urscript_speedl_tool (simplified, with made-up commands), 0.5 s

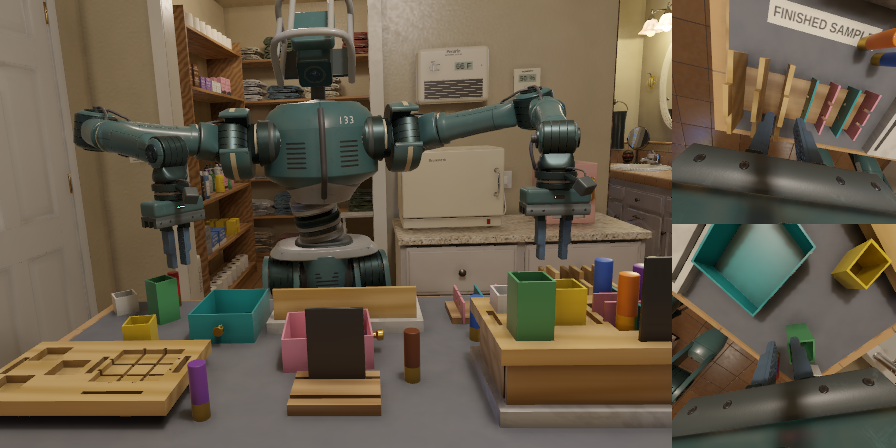R -317 234 934, 0 100 0, -58 0 -81, 19. L 388 237 887, -1 100 1, -100 -1 8, 28. Base. Camera 365, -1 18 98, 100 4 0

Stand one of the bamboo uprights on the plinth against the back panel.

right: speedl(in_tool([0.000, 0.000, 0.000, 0.00, 0.00, 0.00]), a=5)
right: rq_move(211)
left: speedl(in_tool([0.007, -0.006, 0.088, 0.02, 0.02, -0.02]), a=5)
left: rq_move(189)
set_base([0.000, 0.000, 0.000])
